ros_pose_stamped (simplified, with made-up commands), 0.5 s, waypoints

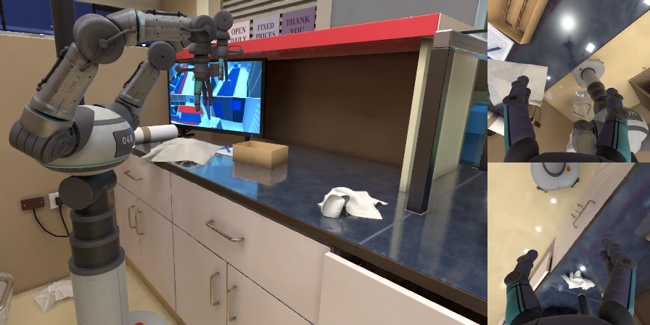R 331 -15 1062, 1 9 -100, 10 99 9, 72, tips 0 -42 96, 8 41 97, -8 41 97. L 335 273 1133, 0 0 -100, 0 -100 0, 83, tips 0 50 96, 8 -49 97, -8 -49 97. Camera 499 -792 1113, -8 97 -25, 100 9 2
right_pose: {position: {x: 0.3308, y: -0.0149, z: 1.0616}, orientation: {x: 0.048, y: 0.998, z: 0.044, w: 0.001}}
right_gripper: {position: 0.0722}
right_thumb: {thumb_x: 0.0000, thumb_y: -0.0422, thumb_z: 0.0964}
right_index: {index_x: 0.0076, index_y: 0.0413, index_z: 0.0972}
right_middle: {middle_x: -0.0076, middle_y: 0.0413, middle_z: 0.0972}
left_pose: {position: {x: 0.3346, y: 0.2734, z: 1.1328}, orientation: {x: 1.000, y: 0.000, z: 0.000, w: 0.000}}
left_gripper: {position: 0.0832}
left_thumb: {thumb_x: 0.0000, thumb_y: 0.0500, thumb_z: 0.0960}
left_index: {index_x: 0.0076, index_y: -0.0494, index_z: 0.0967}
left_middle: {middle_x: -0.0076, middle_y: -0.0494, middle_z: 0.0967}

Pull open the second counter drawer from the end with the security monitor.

right_pose: {position: {x: 0.3490, y: 0.0067, z: 0.9416}, orientation: {x: 0.157, y: 0.977, z: 0.142, w: 0.003}}
right_gripper: {position: 0.0413}
right_thumb: {thumb_x: 0.0000, thumb_y: -0.0294, thumb_z: 0.0965}
right_index: {index_x: 0.0076, index_y: 0.0208, index_z: 0.0972}
right_middle: {middle_x: -0.0076, middle_y: 0.0209, middle_z: 0.0972}
left_pose: {position: {x: 0.3343, y: 0.2732, z: 1.1322}, orientation: {x: 1.000, y: 0.000, z: 0.000, w: 0.000}}
